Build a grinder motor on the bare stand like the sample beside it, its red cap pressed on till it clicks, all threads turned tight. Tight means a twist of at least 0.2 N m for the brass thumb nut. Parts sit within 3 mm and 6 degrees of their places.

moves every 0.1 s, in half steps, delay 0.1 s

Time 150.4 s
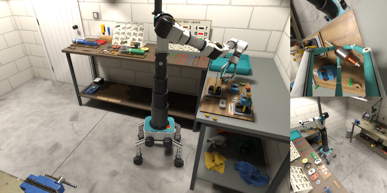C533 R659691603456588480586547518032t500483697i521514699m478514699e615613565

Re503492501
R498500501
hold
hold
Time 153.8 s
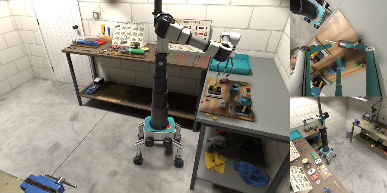C533 R659678602499600493599500488056t500466699i530518699m470518699e613607528

R478500500541560413500
R479502501548558416500
R481508500553554420500
R484520501556548425500
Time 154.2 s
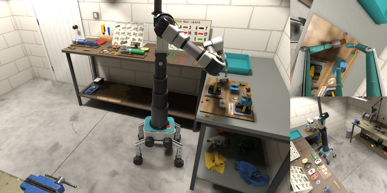C533 R659678603547588511579464450056t500466699i530518699m470518699e595622510

R486534500555540431500
R488548500545530444500e371584474
R491554501531518463500
R495540503516508480500
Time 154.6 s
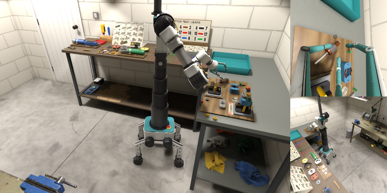C533 R659683603576562520553459426056t500466699i530517699m470518699e573637505

hold
hold
hold
hold
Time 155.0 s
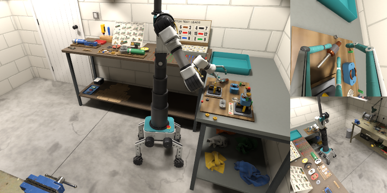C533 R659686603578559521551460424056t500466699i530517699m470518699e570639505

hold
hold
R501500502
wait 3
R499500503
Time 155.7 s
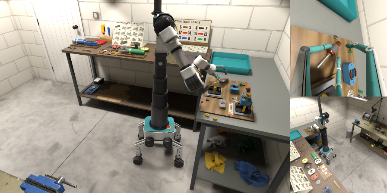C533 R660686603578559521551460424056t500466699i530517699m470518699e570639505

R498512504500498500500
R499528506500496500500
R499540506500494500500
R499542506500494500500
R499528503
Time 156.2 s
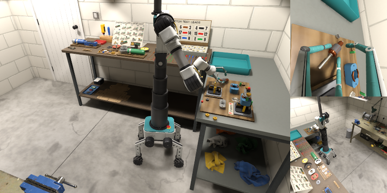C533 R660691604577559522553460425056t500466699i530517699m470518699e569641505

hold
hold
hold
hold
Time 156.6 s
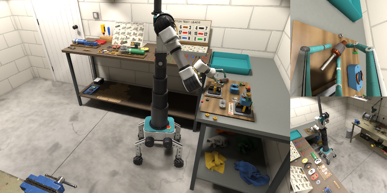C533 R660693604577559524553460426056t500466699i530517699m470518699e568641505

Rt500505500i496497500m504497500
Rt500511500i491494500m509494500
Rt500511500i490494500m510494500
Rt500501500i499499500m501499500
Rt500506498i492496497m508495497
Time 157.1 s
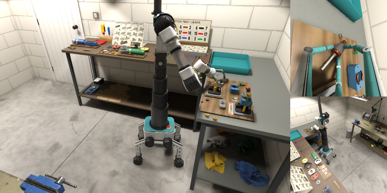C533 R660693604577559524554460426039t500474699i522513699m477513699e568641505

Rt500516495i480489493m520488493
Rt500525492i471483488m530483488
Ri473484489
R497500502t500522493m528481488
Rt500520493i475485490e503494493
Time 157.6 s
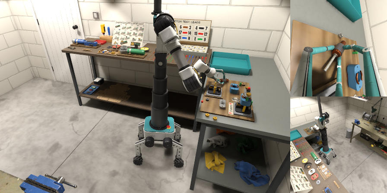C533 R660693604577559524553460426033t500477698i519511698m480514699e568641505

R498492504m527479488
R499478503
R501454504
R499428503i478488492e516478485
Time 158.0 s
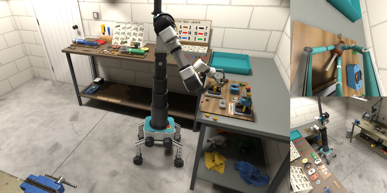C533 R660691604577559523554460426031t500476698i515509697m478512699e569640505

R497406502t500522493i481489493m529481487e523470480
R494398499498498501500i484490494m529480487e527466480
R490394488495498510500e534454475
R480392470488498525500e549434468
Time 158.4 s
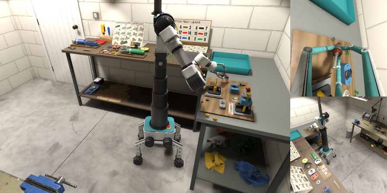C533 R659676603576561523555460426031t500476698i514508697m478512699e574635502

R469390453481496541500e562408464
R460390442476494551500e572390465
R453392435474492560500m528479487e573380469
R449392433472490564500e572374475
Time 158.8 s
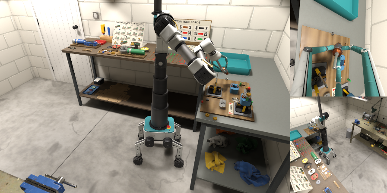C533 R654661595560578518564466431031t500476698i514508697m478512699e582623498

R451392432472490564500e565378482
R452392431473490565500m528478487e557378489
R454394432475490564500e549360487
R455396434476490566500e541340485
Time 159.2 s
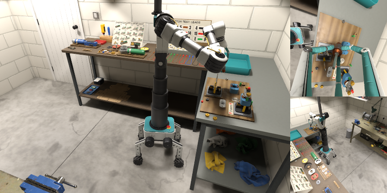C533 R644646582527596506578482440031t500476698i514508697m478512699e593603495

R457418437478490562500m528477487e527348487
R461456444482492557500e514388493
R471506459488496544500t499522493i485491494m528476486e504434495
R485548477493498526500e497482495
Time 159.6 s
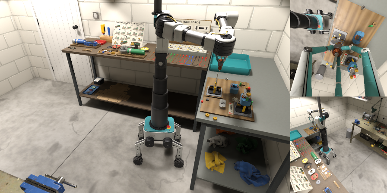C533 R634636569490599494584505446031t500476698i514508697m478512699e600577494

R493576490e494512494
R496588498
R497592502t499523493i486491495
R498588504
